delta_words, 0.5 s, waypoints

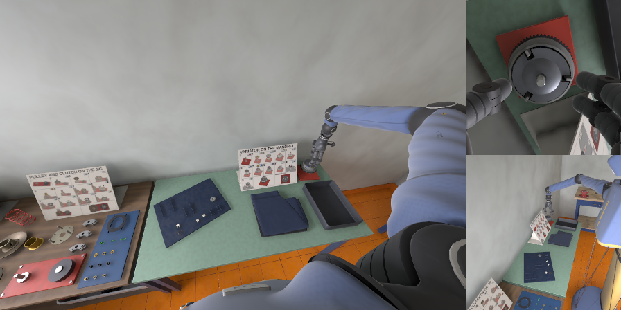R 571 791 787, -2 100 -1, -27 -2 -96, 72, tips 0 -48 176, 15 46 178, -15 47 178. Base. Camera 1734, 0 69 72, 100 1 0

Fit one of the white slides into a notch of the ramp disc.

R right 0 open 80t500459501i500541501m500543501
